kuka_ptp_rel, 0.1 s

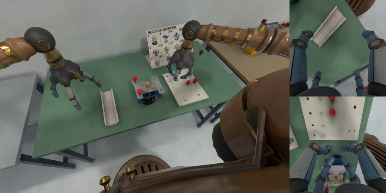R joints 78 91 -96 122 88 -85 -89, 541 -416 193, 0 0 -100, -67 74 1, 39, tips 0 -29 179, 30 0 179, 0 29 179, -29 -1 179. L joints 48 89 -88 118 -90 92 -113, 593 167 245, 0 0 -100, -100 6 0, 195, tips 0 110 179, 110 0 179, 0 -110 179, -109 0 179. Torso joints 357. Camera 103 -27 769, 52 -20 -83, -35 -94 0

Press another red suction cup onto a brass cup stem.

R: PTP_REL {A1 1.24, A2 0.04, A3 -0.47, A4 -2.00, A5 0.03, A6 0.55, A7 -3.23}
L: PTP_REL {A1 -0.02, A2 0.20, A3 0.30, A4 -0.03, A5 0.32, A6 0.17, A7 -0.01}
SET_torso({t1 -3.3})
